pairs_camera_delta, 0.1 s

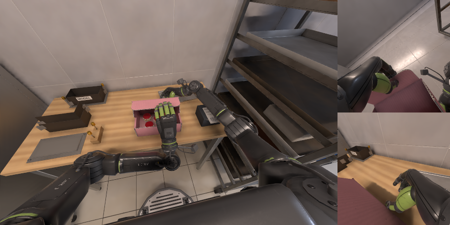R -35 -71 714, -64 70 32, -45 -68 58, 30, tips 15 16 125, 15 79 125, 7 44 74, -10 40 66, -21 39 60. L -5 -30 481, -16 -80 58, -1 59 81, 0, tips 15 -39 124, 21 -52 125, 4 -53 126, -13 -54 122, -28 -57 110. Base. Head -11 49. Camera 555, 0 -66 -75

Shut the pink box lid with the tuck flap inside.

R: position x=-1 y=+1 z=+0 rotation rx=-0.1 ry=+0.1 rz=+0.1 grip=+4 thumb thumb_x=+1 thumb_y=-4 thumb_z=+0 index index_x=+0 index_y=+1 index_z=+0 middle middle_x=+0 middle_y=+0 middle_z=-1 ring ring_x=+0 ring_y=+0 ring_z=+0 little little_x=+0 little_y=+0 little_z=+0 | L: position x=+0 y=+12 z=+21 rotation rx=+2.8 ry=-0.2 rz=+0.2 grip=+1 thumb thumb_x=+3 thumb_y=-18 thumb_z=-7 index index_x=-1 index_y=+11 index_z=-4 middle middle_x=+1 middle_y=+8 middle_z=-4 ring ring_x=+1 ring_y=+6 ring_z=-3 little little_x=+1 little_y=+3 little_z=-1 | base forward=+0 left=+0 turn_left=+0.0 | head pan=+0.1 tilt=-0.1
